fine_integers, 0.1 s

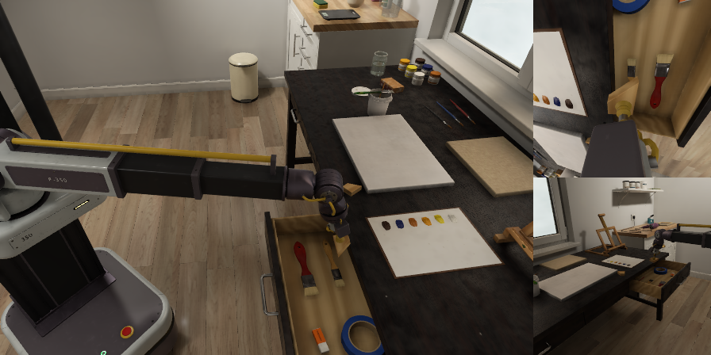R 782 477 180, 22 16 -96, -49 -84 -25, 0. Camera 1010 -124 915, -48 60 -65, 78 62 0
78185,47668,17974,-28123,7808,-2497,0

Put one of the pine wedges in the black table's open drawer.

80924,43720,15068,-28563,7926,-2071,0
